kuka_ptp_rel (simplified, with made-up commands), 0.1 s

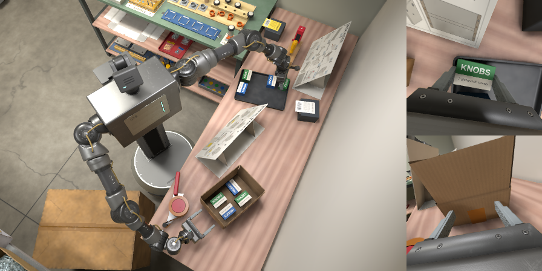R joints 64 14 -125 36 42 58 -86, 623 -46 864, -5 97 -23, 100 5 0, 90. L joints 91 90 -148 56 -20 24 -72, 247 865 815, 25 14 -96, 50 -87 0, 78. Torso joints 766. Base. Camera 753 -124 2342, -32 22 -92, 60 80 -2

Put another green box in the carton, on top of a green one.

R: PTP_REL {A1 0.09, A2 -0.01, A3 -0.17, A4 -0.07, A5 0.37, A6 -0.03, A7 0.42}
L: PTP_REL {A1 -5.07, A2 2.00, A3 12.53, A4 2.44, A5 -6.01, A6 -3.08, A7 -3.33}
L: GRIP(74.1)
SET_torso({t1 -1.4})
